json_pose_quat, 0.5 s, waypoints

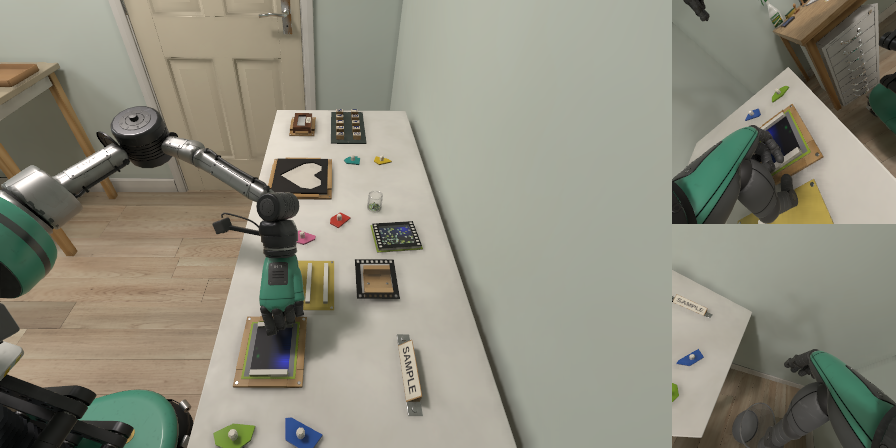R 571 -98 1044, 0 -1 -100, 99 -11 0, 96, tips 15 -12 123, 21 106 124, 4 106 125, -13 107 122, -28 104 102. L 550 275 810, 0 0 -100, -24 97 0, 8, tips 18 -30 107, 18 -63 106, 6 -43 74, -10 -40 66, -21 -39 59. Base. Camera 730 -74 1410, -14 72 -68, 98 20 1
{"right": {"position": [0.571, -0.098, 1.044], "rotation": [0.002, 0.744, 0.669, -0.002], "gripper": 0.096, "thumb": [0.015, -0.012, 0.123], "index": [0.021, 0.106, 0.124], "middle": [0.004, 0.106, 0.125], "ring": [-0.013, 0.107, 0.122], "little": [-0.028, 0.104, 0.102]}, "left": {"position": [0.550, 0.275, 0.810], "rotation": [0.000, 0.122, -0.992, -0.001], "gripper": 0.008, "thumb": [0.018, -0.030, 0.107], "index": [0.018, -0.063, 0.106], "middle": [0.006, -0.043, 0.074], "ring": [-0.010, -0.040, 0.066], "little": [-0.021, -0.039, 0.059]}, "base": [0.000, 0.000, 0.000]}

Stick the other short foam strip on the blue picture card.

{"right": {"position": [0.572, -0.098, 1.044]}, "left": {"position": [0.553, 0.282, 0.819], "rotation": [0.001, 0.185, -0.983, -0.003], "gripper": 0.010, "index": [0.017, -0.066, 0.110], "middle": [0.006, -0.044, 0.074], "ring": [-0.010, -0.041, 0.065], "little": [-0.021, -0.040, 0.059]}}
